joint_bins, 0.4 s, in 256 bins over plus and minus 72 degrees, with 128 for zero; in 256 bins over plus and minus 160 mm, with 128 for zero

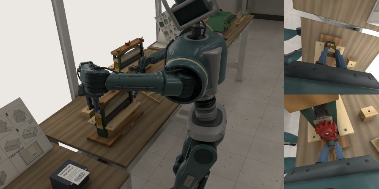R joints 23 65 -48 108 -83 46 -57, 402 -207 103, 19 67 -72, 97 -26 1, 21. L joints 102 29 -112 92 101 -74 -45, 486 120 217, 0 0 -100, 97 -26 0, 25. Torso joints 477. Base. Camera -93 1188 986, 26 -82 -51, -96 -27 -5

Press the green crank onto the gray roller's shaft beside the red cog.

129 126 127 128 125 128 131 0 128 127 128 128 128 128 129 59 128 128 128 128
